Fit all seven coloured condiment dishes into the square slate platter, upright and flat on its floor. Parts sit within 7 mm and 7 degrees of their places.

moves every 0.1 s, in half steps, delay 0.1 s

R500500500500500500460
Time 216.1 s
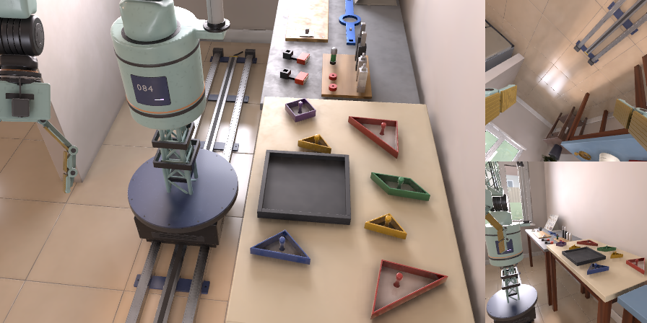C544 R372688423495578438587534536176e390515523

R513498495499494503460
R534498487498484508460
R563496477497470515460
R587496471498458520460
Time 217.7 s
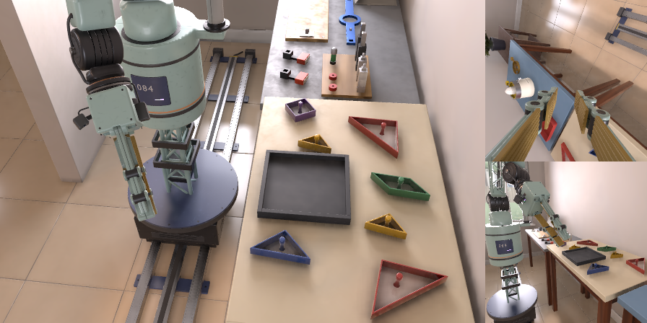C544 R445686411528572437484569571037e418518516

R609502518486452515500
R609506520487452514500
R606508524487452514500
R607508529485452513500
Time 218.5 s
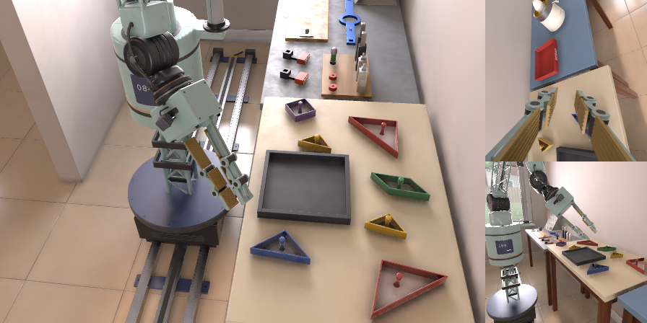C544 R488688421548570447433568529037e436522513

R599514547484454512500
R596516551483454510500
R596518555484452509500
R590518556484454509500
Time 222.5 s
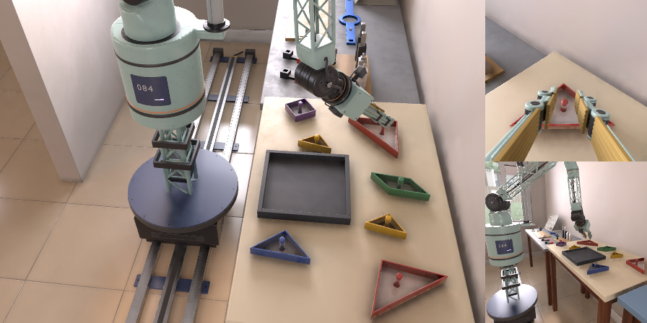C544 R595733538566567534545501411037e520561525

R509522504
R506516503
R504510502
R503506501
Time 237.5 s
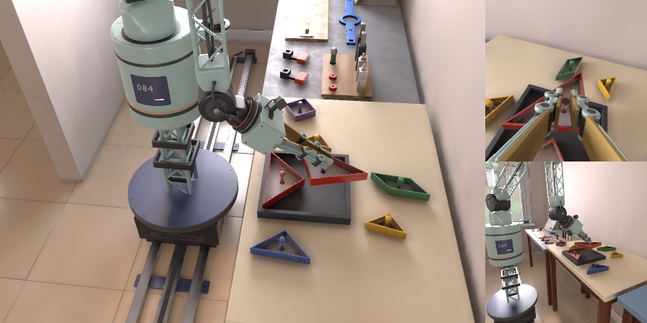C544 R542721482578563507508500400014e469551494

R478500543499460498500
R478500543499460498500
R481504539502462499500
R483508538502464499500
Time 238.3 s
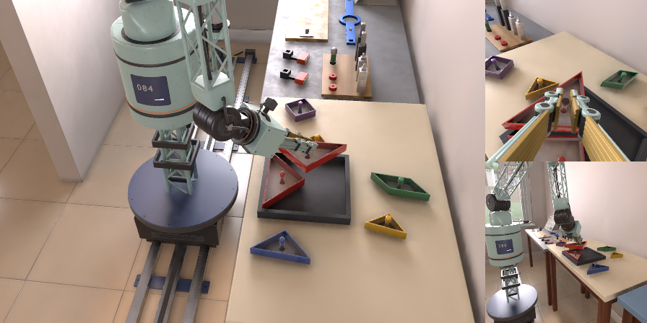C544 R534725499566562542554500416014e467557489

R501510502500498500500
hold
hold
hold
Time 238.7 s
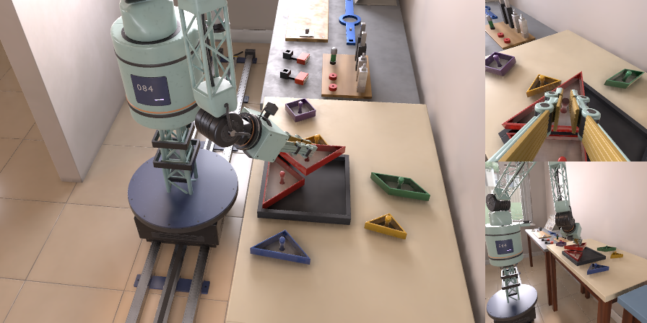C544 R534728499565562543555500417014e468560487

hold
R499502498
R499504498
R500506500
R500508500500498500500
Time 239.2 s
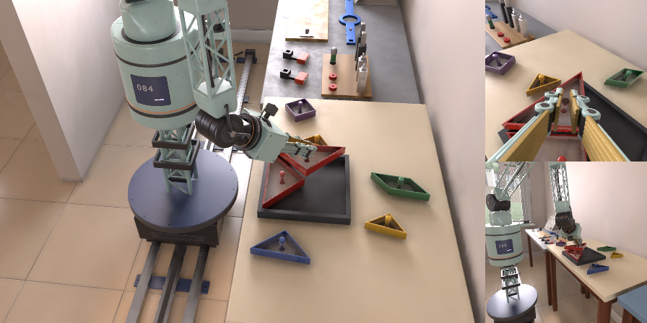C544 R534728499565562543555500417014e468560487

R500510500
R500510500
R500508500
R500508500
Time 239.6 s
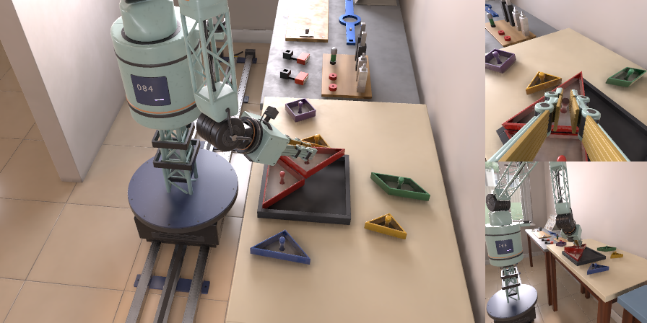C544 R534731499565562544556500417014e469562486

R498508501
R498508501
R498508501
R498510501
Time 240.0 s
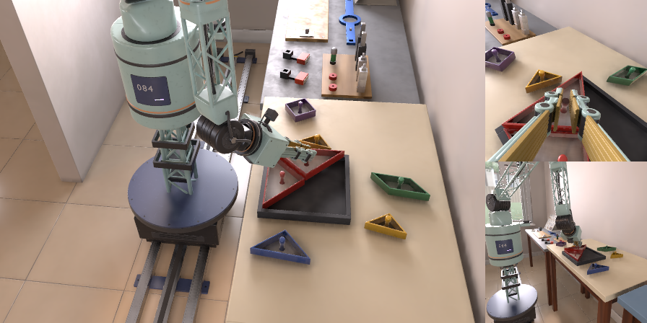C544 R534732499565562544556500417014e469564485

R498510501
R497510502
R497510502
R498508501
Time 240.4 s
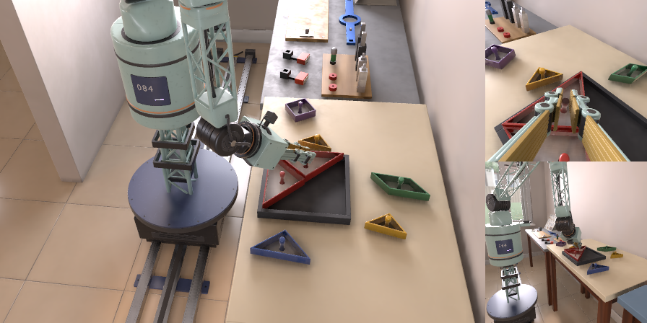C544 R533735499565562544556500417014e470566483

R500506500
hold
hold
R499500498500500500522
hold
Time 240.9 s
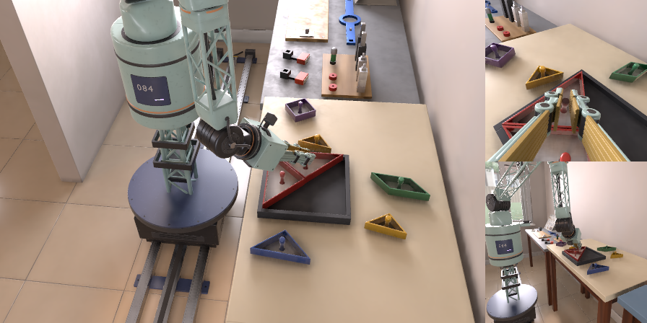C544 R533736500565562544556500417014e470567483

R500500500
hold
hold
R500490500
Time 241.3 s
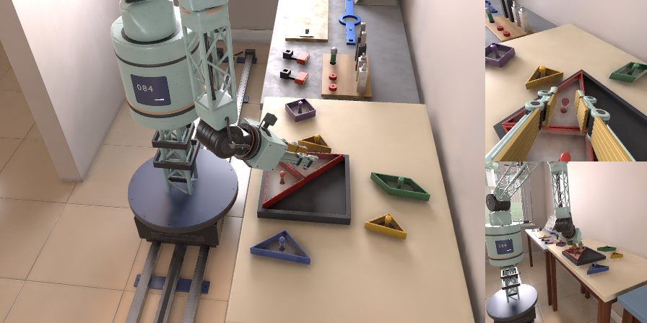C544 R533736499565562544556500417036e470567483

R499474503500502500500
R503462517498508501500
R508460537498518504500
R514468557498526504500
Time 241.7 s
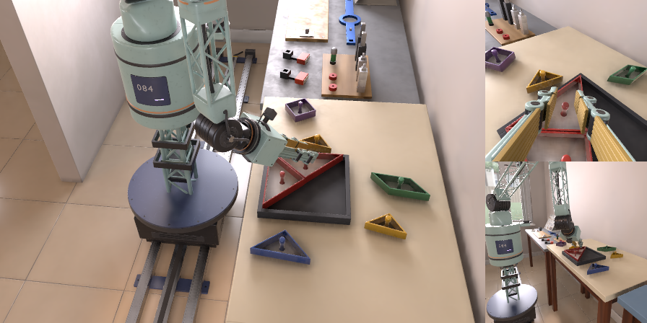C544 R533731501566563542554500416036e469562486

R516482567499532505500
R517496569499532505500
R515502570499532505500
R513512562500530507500
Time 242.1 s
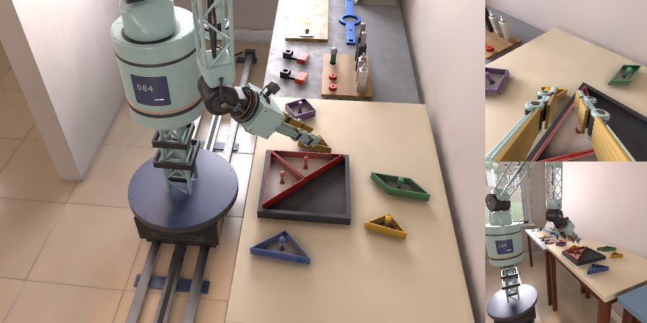C544 R537727514571566525534500406036e475553496

R512520553500526507500
R509522539500518504500
R506518527501512502500
R504510514500506500500
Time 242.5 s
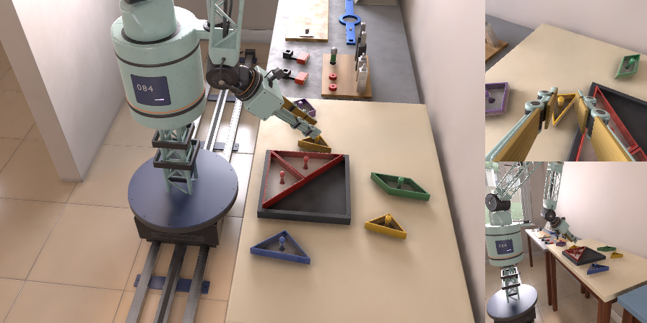C544 R539730526571570510515500401036e489555502

R502504508500502500500
R500500500
hold
hold
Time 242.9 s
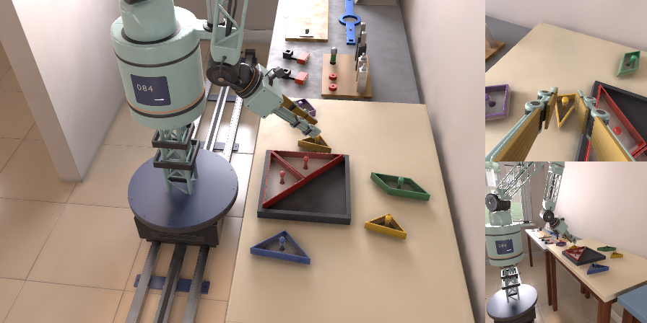C544 R539732528571570508511500401036e492557503

R507512500
R514524501
R520530502
R518526503
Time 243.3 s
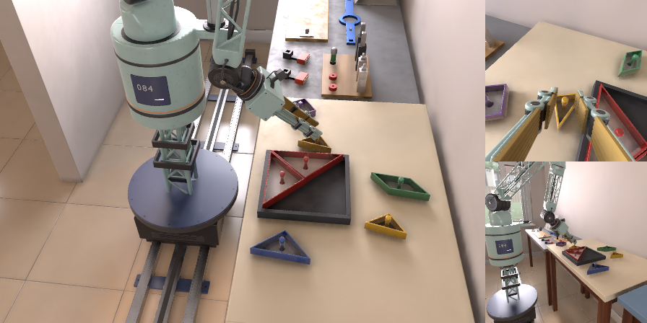C544 R541734528571570508512500401036e494560502

R513520502
R507512500
hold
R500502500
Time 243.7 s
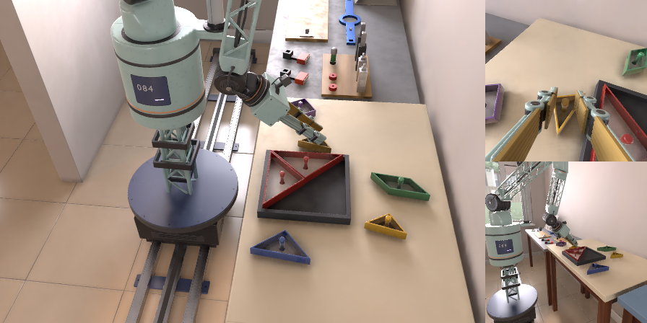C544 R544738528571569508512500401036e498564502

hold
R500500500
R500500500500500500464
hold
R500500500
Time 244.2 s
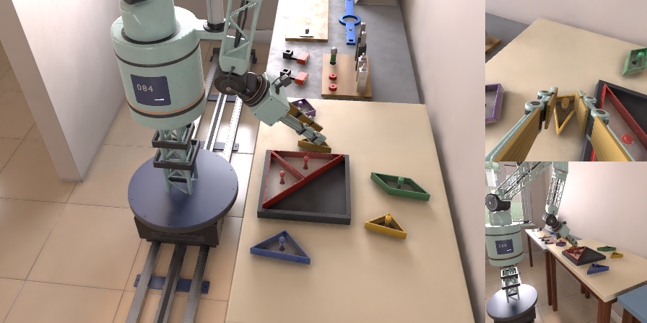C544 R544739528571570508512500401036e499564502

hold
hold
hold
R500498500
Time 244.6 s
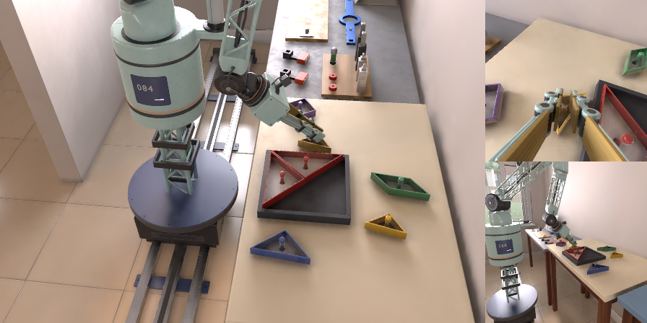C544 R544739528571570508512500401014e499565502

R500484500
R499466498
R496446493
R492436482501498502500
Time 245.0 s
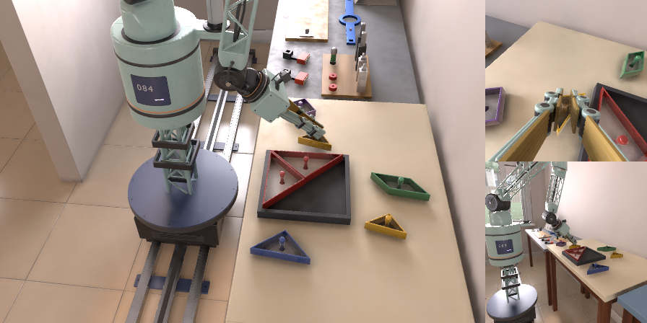C544 R544734528571570508512500401014e497561503

R482434457500494500500
R472442431500490500500
R462468411502488499500
R459488401502488499500
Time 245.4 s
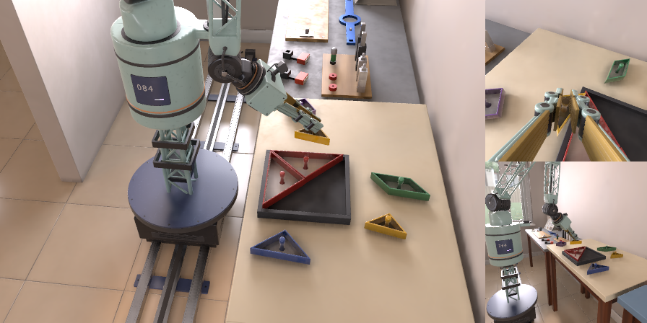C544 R539721517570570511516500401014e483545508

R459500397499490498500
R458500399499490498500
R458500399497490499500
R459500401498490501500
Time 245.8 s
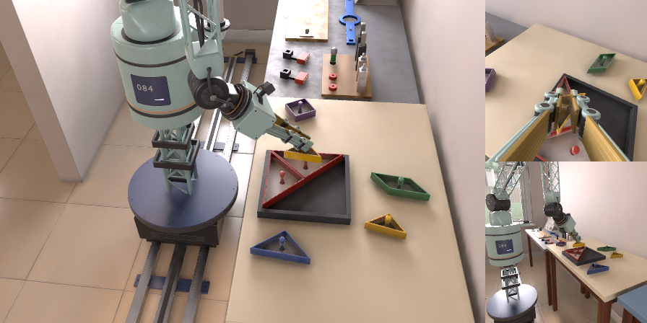C544 R530721496570569519526501403014e465545498

R459500401498490501500
R460500403497490499500
R462506411497492499500
R467512422497494499500
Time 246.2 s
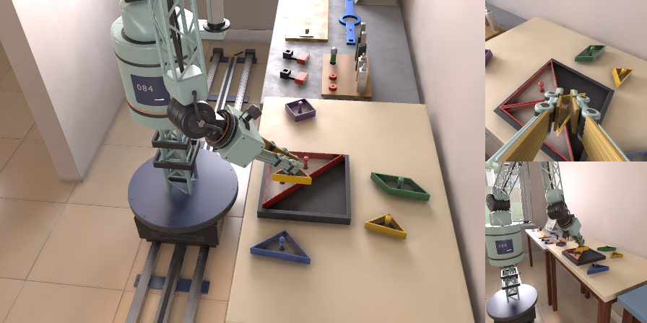C544 R521721475568569526535501406014e454550489

R479522443496496500500
R488530468
R497526488
R501516497
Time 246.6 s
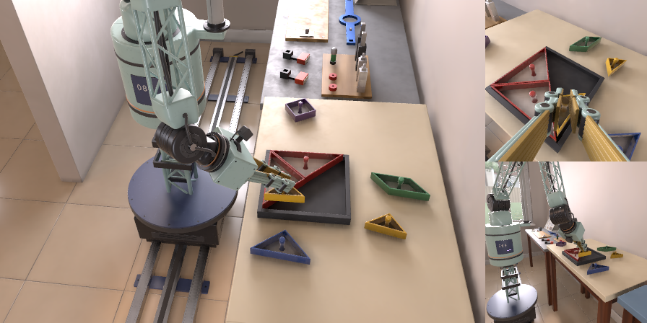C544 R516726464567569528538500407014e449557482

R501506502498500501500
hold
hold
hold
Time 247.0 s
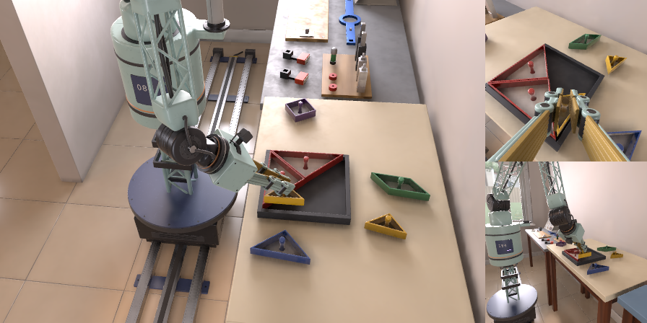C544 R516727464567570527538500407014e449558482

hold
R502502499
R502504499
R502506499
R500508500
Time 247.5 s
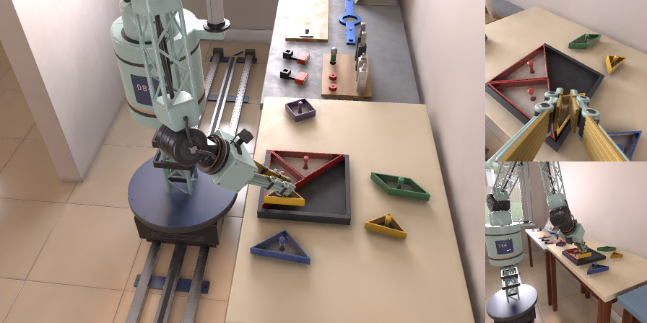C544 R516728464566570527538500407014e449558481

R500510500
R500510500
R500510500
R500510500
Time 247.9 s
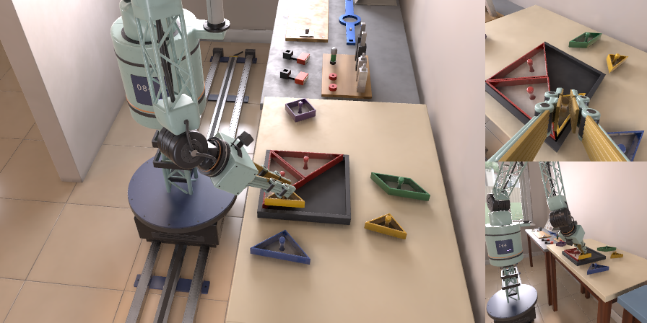C544 R517730464567570527538500407014e450560480

R499510498
R497510499
R497510499
R497510499
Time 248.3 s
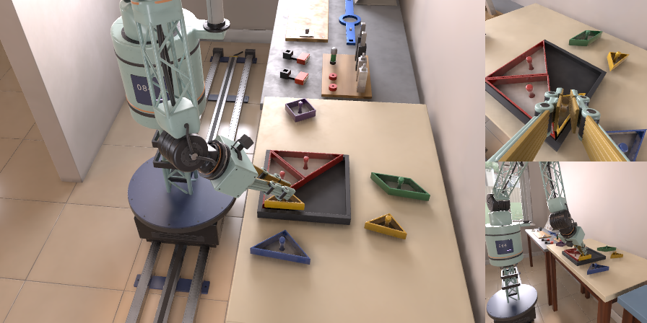C544 R516732464566570527538500407014e450562479

R497510499
R497510499
R497510499
R497508499
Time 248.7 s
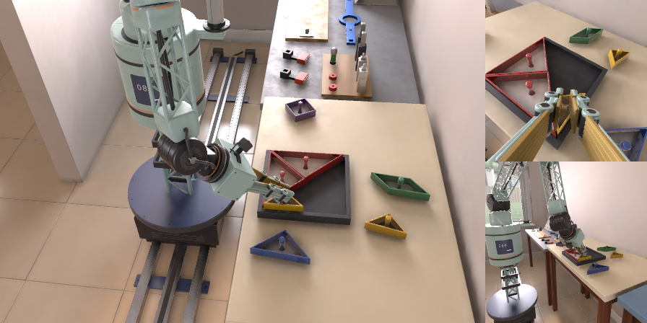C544 R516734464567570527538500407014e450564478

R499506498
R500504500
hold
hold
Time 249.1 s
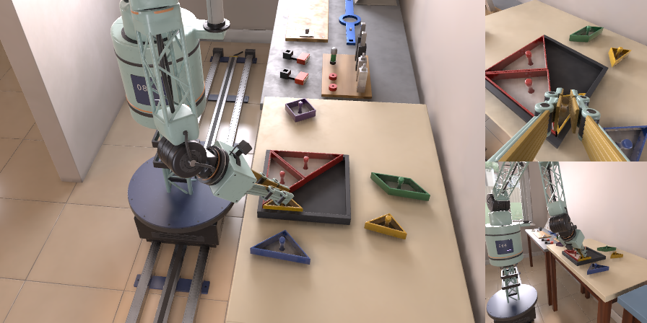C544 R516736463567570527538500407014e450565477

hold
R500502500500500500522
hold
hold
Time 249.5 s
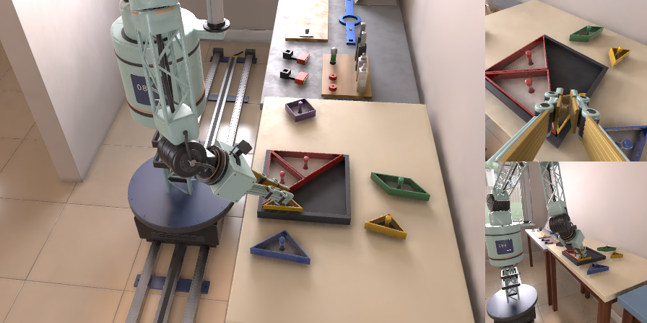C544 R516736463567570527538500407014e450565477

hold
hold
hold
R500496500
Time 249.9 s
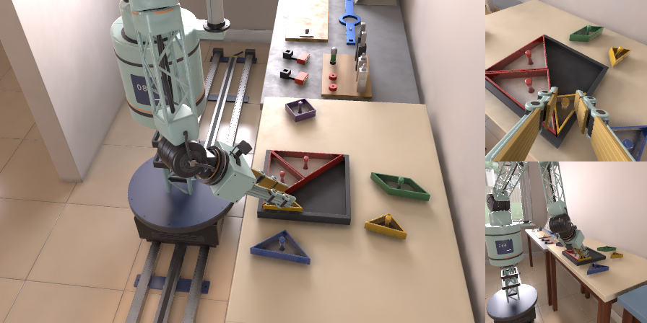C544 R516736463567570527538500407036e450565477

R501480502
R502464511500498500500
R505458536500494500500
R509464564500492500500
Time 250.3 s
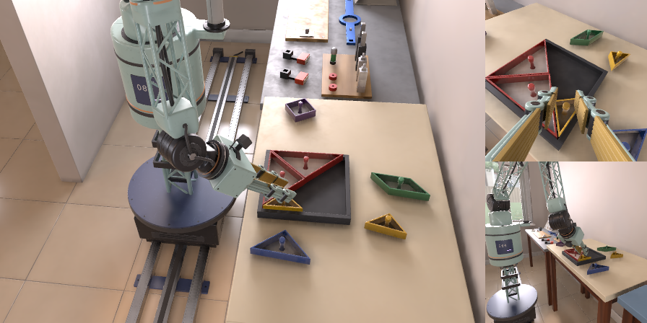C544 R516731465566570527538499408036e449562479

R515478590500488500500
R517490606500486500500
R518498612503486501500
R517500613503484501500
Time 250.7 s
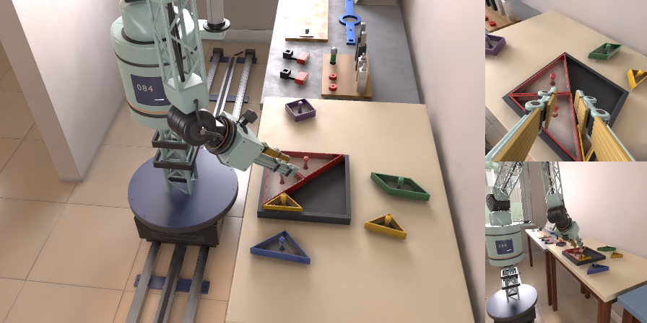C544 R519727485564570531545498411036e455554486

R517500613503484501500
R518500612503484501500
R518500612503484501500
R518500612503484501500
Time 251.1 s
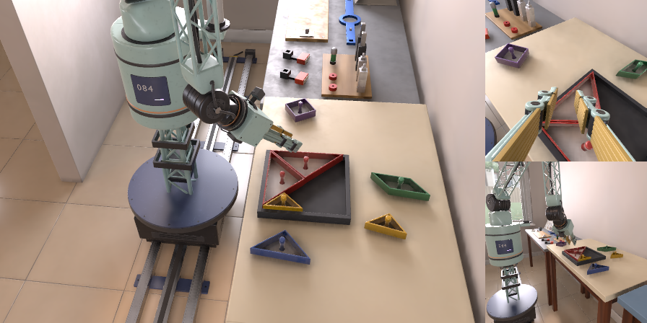C544 R522727506561571537553499415036e464551492

R518500612503484501500
R517500613502484499500
R517500613502484499500
R518500612503486501500
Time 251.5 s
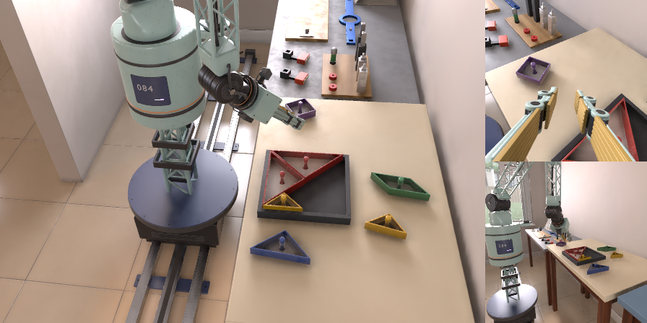C544 R527727533556571543562499422036e476549500

R517502610503486501500
R516506608504486500500
R515512593504486500500
R512520574502490499500
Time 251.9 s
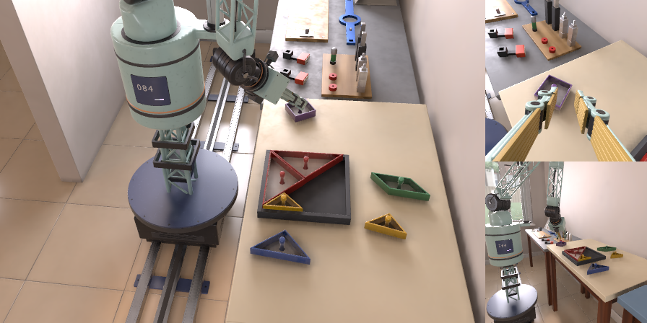C544 R530728556551571548569500428036e490549508

R507522549502492499500
R505518529
R503510512
hold
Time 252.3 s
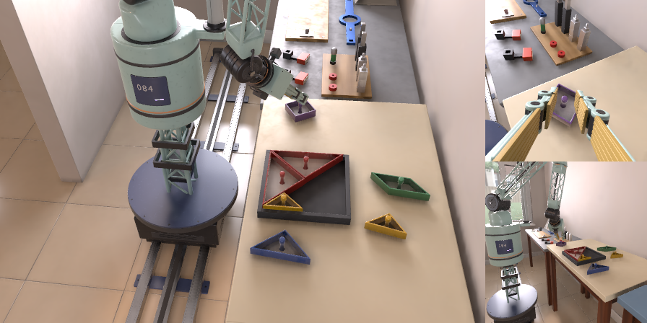C544 R532732566549571551573500431036e500554512

hold
hold
R500500500
R502506503
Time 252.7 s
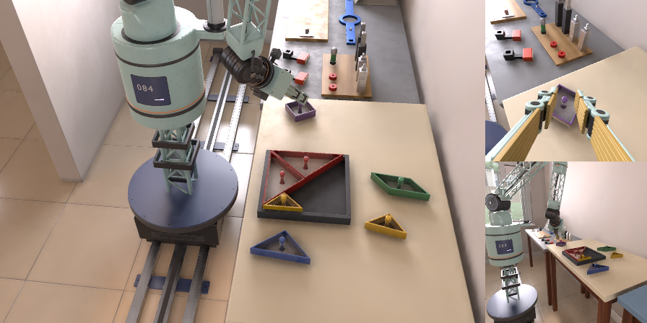C544 R532732566549571551573500431036e500555511

R508518509
R511526512
R512528514
R510522510
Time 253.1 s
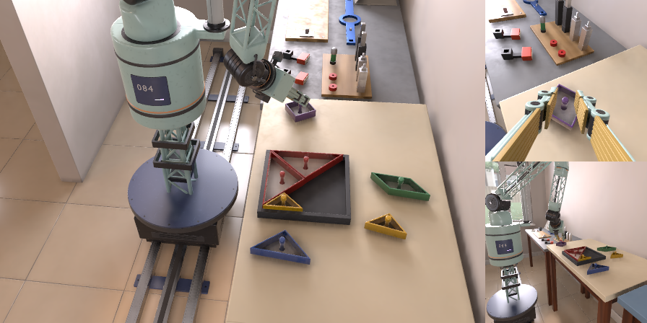C544 R534736568549571552573500431036e504558511

R508516507
R502508503
R501504502
hold
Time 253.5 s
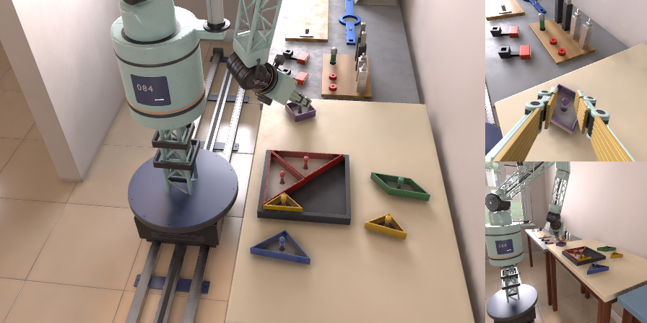C544 R535739569549571551573500431036e508563511

hold
R500500500500500500464
hold
hold
hold
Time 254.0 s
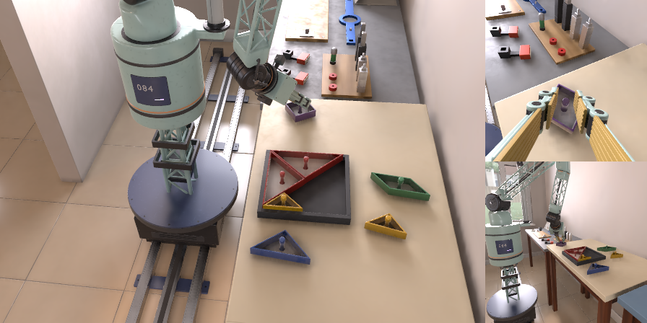C544 R535739569549571551573500431027e508563511

hold
hold
R500490500
R500474500
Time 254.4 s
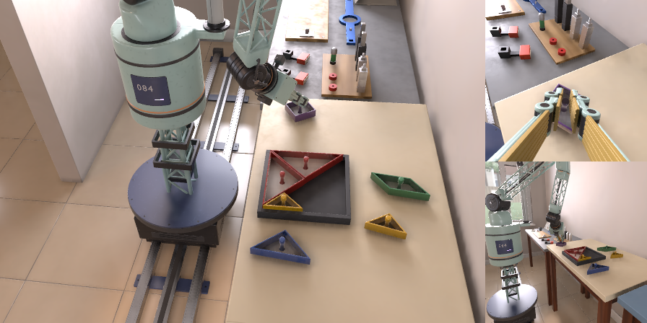C544 R535739569549571551573500431014e508563511

R500456496
R499438487500504500500
R499432466500512500500
R496438438502524499500
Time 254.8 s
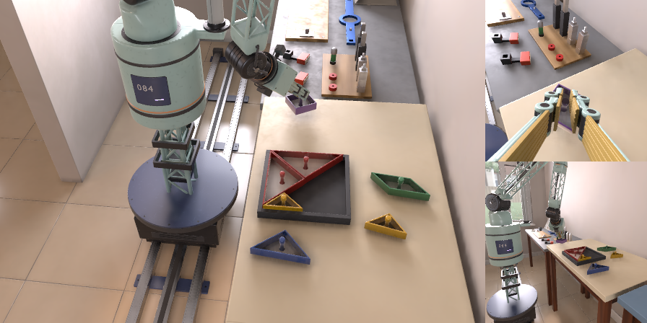C544 R535728567550571550571500429014e503553515

R495458415502534499500
R495480404502538499500
R497496403499538498500
R498502400499540498500
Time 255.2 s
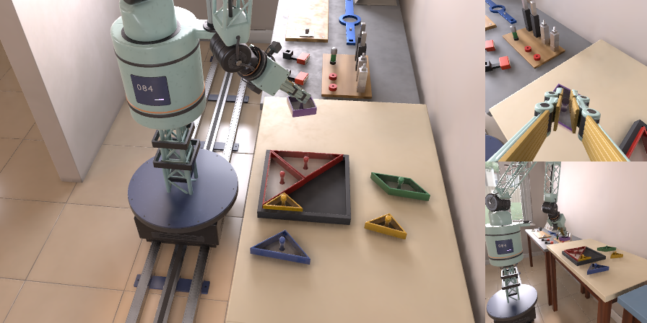C544 R534720549560571537552501415014e488543514

R498502400499540498500
R497502398498540501500
R498502400498540501500
R498500400498542501500
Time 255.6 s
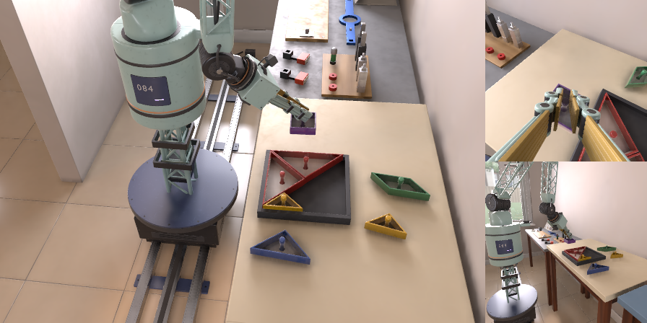C544 R533721530568570522530501405014e479544507

R498500400498542501500
R498500400497542502500
R496500401496540500500
R499502402496540500500
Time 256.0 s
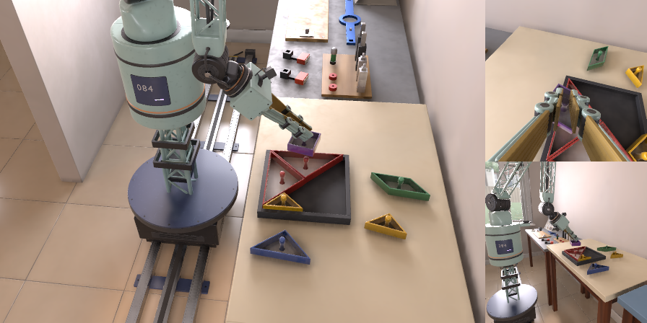C544 R532721509571570502501502400014e474543504

R498502400498542501500
R499500399498542501500
R498502404497540502500
R498508413497538502500
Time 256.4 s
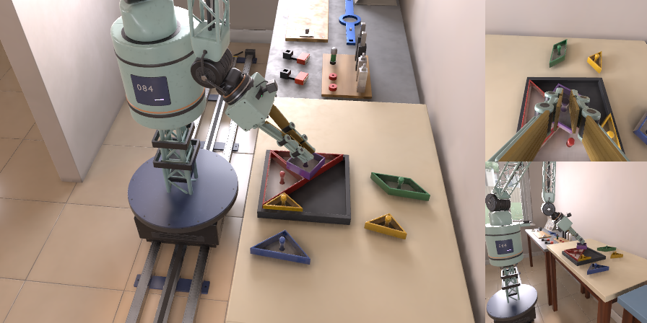C544 R531721485568570480470502405014e473543504

R499518431497530502500
R501528453497522502500
R501530474498514501500
R501524490
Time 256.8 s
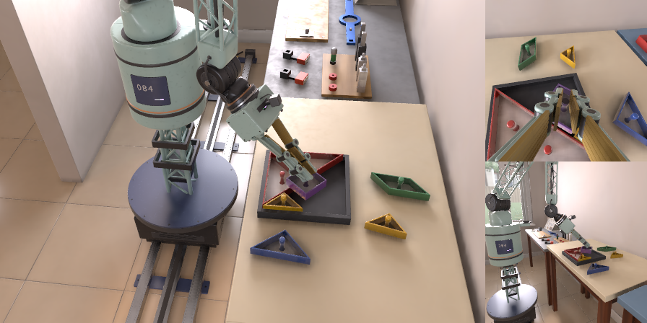C544 R531725472563571467453501412014e476546502

R499514498498502501500
hold
hold
hold
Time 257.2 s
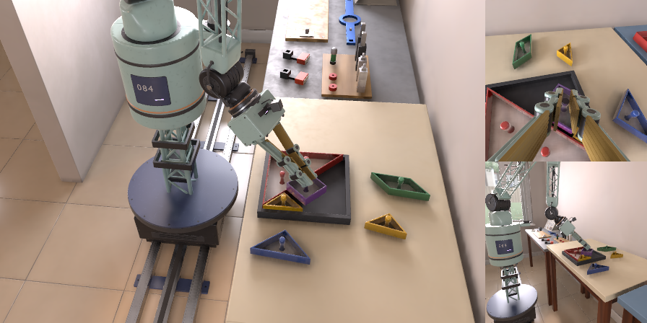C544 R531727471562571465451500413014e479550501

hold
hold
R500502500
R500504500
R500508500
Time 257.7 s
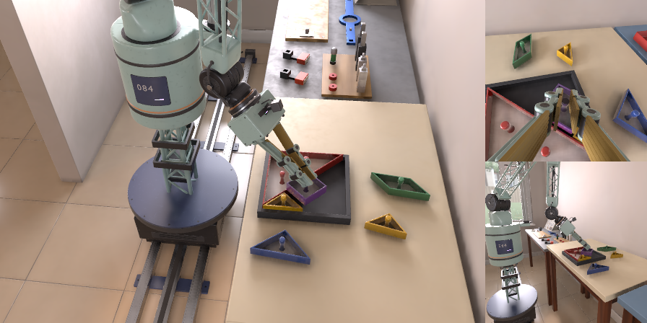C544 R531728471562571465451500413014e479550501

R500508500
R500510500
R500510500
R500510500
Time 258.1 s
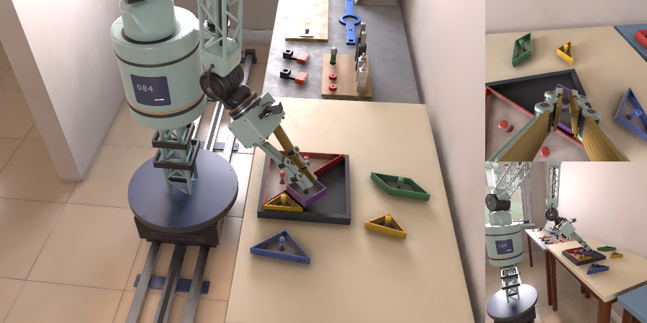C544 R531729471562571465451500413014e480552499

R498510501
R498510501
R497510499
R497510499
